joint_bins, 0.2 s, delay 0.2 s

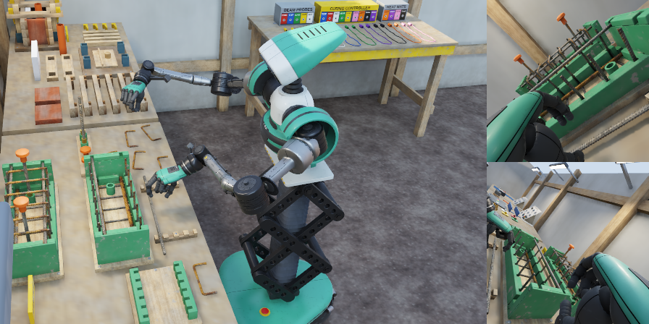R joints 49 54 -23 72 122 -72 -67, 577 -302 239, 26 51 -82, 37 73 57, 9, tips 18 30 106, 18 64 108, 6 43 74, -10 40 66, -21 39 60. L joints 75 36 -93 114 13 -81 91, 519 52 92, 30 3 -95, -95 -6 -30, 46, tips 15 -16 125, 24 -77 125, 7 -77 125, -10 -40 66, -21 -39 60. Torso joints 268. Base. Camera 696 1618 1284, -25 -80 -55, -97 25 7

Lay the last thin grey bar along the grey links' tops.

127 128 128 128 128 128 127 24 128 128 128 128 128 128 128 128 128 128 128 128 128 128 128 124 126 121 116 120 141 136 80 128 125 128 128 131 128 128 131 128 128 128 128 128 128 128 129 128 128 128
